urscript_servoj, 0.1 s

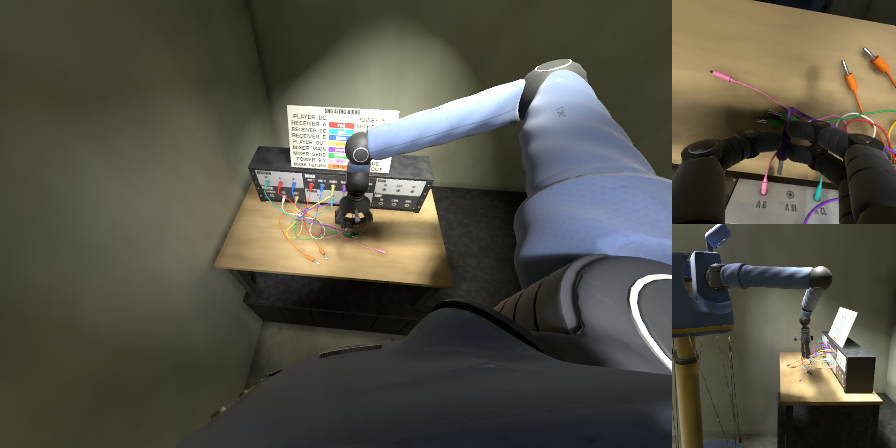R joints 90 49 -114 118 -68 -15 87, 626 -262 116, 6 -3 -100, 33 94 -1, 4, tips 0 -14 158, 15 12 159, -15 14 159. Torso joints 902. Head -19 53. Camera 126 -13 851, 57 -20 -80, -32 -95 1
servoj([1.5656, 0.8501, -1.9902, 2.0657, -1.1898, -0.2653, 1.5148])
rq_move(248)
set_thumb([0.000, -0.014, 0.158])
set_index([0.015, 0.012, 0.159])
set_middle([-0.015, 0.014, 0.159])
set_torso([0.902])
set_head([-0.3301, 0.9246])

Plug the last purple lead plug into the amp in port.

servoj([1.5584, 0.8846, -1.9929, 2.0632, -1.1775, -0.2711, 1.4757])
rq_move(255)
set_thumb([0.000, 0.005, 0.145])
set_index([0.015, -0.003, 0.150])
set_middle([-0.015, -0.003, 0.150])
set_head([-0.3282, 0.9233])
